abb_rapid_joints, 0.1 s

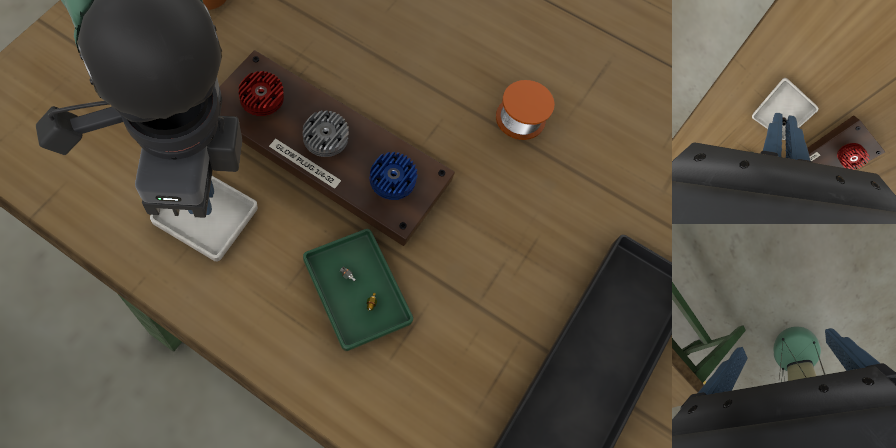R joints 105 31 -83 112 -73 98 -97, 641 3 236, 0 0 -100, 0 -100 0, 110. L joints 121 87 -120 114 92 -90 64, 605 595 44, 0 0 -100, -61 80 0, 7. Torso joints 539. Camera 873 446 619, -25 33 -91, 76 65 3
T_ROB_R: MoveAbsJ [104.7,30.5,-83.2,111.6,-73.2,98.2,-96.9], vmax, fine, tool0;
T_ROB_R: g_MoveTo 110.0;
T_ROB_L: MoveAbsJ [120.8,86.8,-119.7,113.7,91.5,-89.9,63.8], vmax, fine, tool0;
T_ROB_L: g_MoveTo 7.0;
Set_torso [539.5];

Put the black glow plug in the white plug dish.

T_ROB_L: MoveAbsJ [119.8,86.8,-120.0,113.7,91.0,-88.7,63.8], vmax, fine, tool0;
T_ROB_L: g_MoveTo 0.1;
